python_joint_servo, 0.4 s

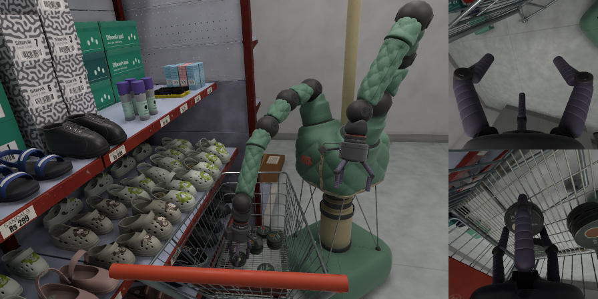R joints -12 97 10 36 -34 32 78, 657 79 498, 20 7 -98, -62 -76 -18, 68. L joints 23 -22 46 115 120 -21 0, 384 363 865, 32 16 -93, -41 -86 -29, 102. Torso joints 134. Camera 1086 921 1383, -41 -83 -39, -87 48 -10
right.servo_j([-0.208, 1.694, 0.178, 0.635, -0.598, 0.565, 1.368])
right.gripper.move(0.068)
left.servo_j([0.396, -0.388, 0.801, 2.007, 2.098, -0.373, -0.006])
left.gripper.move(0.102)
torso.move(0.134)

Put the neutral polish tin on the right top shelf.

right.servo_j([-0.271, 1.297, 0.335, 0.919, -0.641, 0.520, 1.493])
right.gripper.move(0.059)
left.servo_j([0.396, -0.389, 0.802, 2.007, 2.097, -0.372, -0.005])
